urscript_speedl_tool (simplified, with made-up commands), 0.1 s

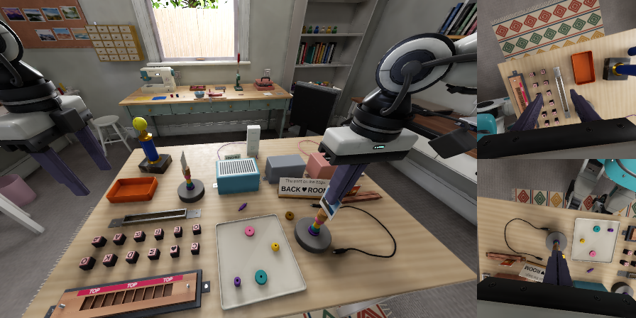R 213 288 228, 0 100 0, -99 0 -12, 1. L -338 261 266, 0 100 0, -4 0 100, 70. Base. Head 6 38. Camera 473, 0 62 79, 100 0 0

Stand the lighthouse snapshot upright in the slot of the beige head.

right: speedl(in_tool([0.000, 0.002, 0.021, 0.00, 0.00, 0.00]), a=5)
right: rq_move(255)
left: speedl(in_tool([0.000, 0.000, 0.000, 0.00, 0.00, 0.00]), a=5)
left: rq_move(115)
set_base([0.000, 0.000, 0.00])
set_head([0.00, 0.00])
